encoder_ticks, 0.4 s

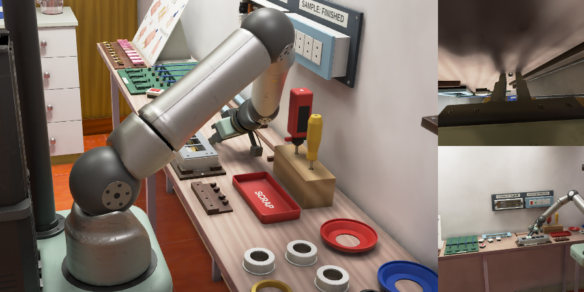R joints -11 52 39 99 40 30 68, 396 498 15, -28 71 -64, -93 -37 0, 16. Torso joints 412. Base. Camera -53 -848 619, 29 87 -40, 95 -31 3
1919,2642,2490,3171,2508,2386,2822,16,412,0,0,2048

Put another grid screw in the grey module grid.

1919,2642,2490,3171,2508,2386,2822,0,412,0,0,2048
